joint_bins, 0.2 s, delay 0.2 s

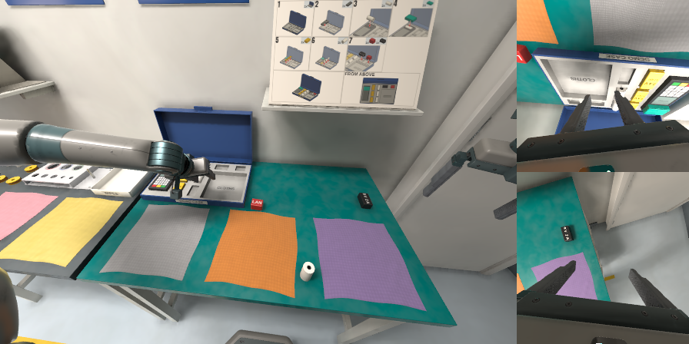R joints 107 78 -86 120 -86 102 -113, 479 -471 209, 15 -7 -99, -42 -91 0, 128. L joints 108 54 -118 130 50 -66 -80, 620 271 92, 60 -1 -80, -18 97 -14, 56. Torso joints 595. Base. Head 6 40. Camera 139 8 550, 76 8 -65, 11 -99 0

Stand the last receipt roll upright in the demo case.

128 128 128 128 128 128 128 255 127 122 136 126 152 127 142 113 128 128 128 128 128 128
